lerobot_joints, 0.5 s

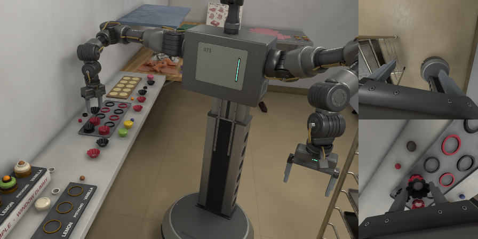R joints 98 98 -109 118 -80 -6 34, 274 -579 931, 1 0 -100, -97 25 -1, 55. L joints -46 131 29 109 -58 18 140, 473 441 1046, 0 0 -100, 0 -100 0, 110. Torso joints 787. Base. Camera 1325 421 1644, -79 -39 -47, -47 88 6
{"right_j1.pos": 97.9, "right_j2.pos": 97.5, "right_j3.pos": -109.5, "right_j4.pos": 117.6, "right_j5.pos": -79.8, "right_j6.pos": -6.5, "right_j7.pos": 34.5, "right_grip.pos": 50, "left_j1.pos": -45.9, "left_j2.pos": 131.5, "left_j3.pos": 28.9, "left_j4.pos": 108.9, "left_j5.pos": -57.8, "left_j6.pos": 18.3, "left_j7.pos": 140.4, "left_grip.pos": 100, "t1.pos": 787.3, "forward.pos": 0.0, "left.pos": 0.0, "turn_left.pos": 0.0}

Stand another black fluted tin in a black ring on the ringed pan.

{"right_j1.pos": 85.3, "right_j2.pos": 106.2, "right_j3.pos": -103.6, "right_j4.pos": 118.6, "right_j5.pos": -73.0, "right_j6.pos": -7.1, "right_j7.pos": 25.9, "right_grip.pos": 43, "left_j1.pos": -45.8, "left_j2.pos": 131.5, "left_j3.pos": 28.9, "left_j4.pos": 108.8, "left_j5.pos": -57.9, "left_j6.pos": 18.5, "left_j7.pos": 140.4, "left_grip.pos": 100, "t1.pos": 785.8, "forward.pos": 0.1, "left.pos": 0.0, "turn_left.pos": 0.0}
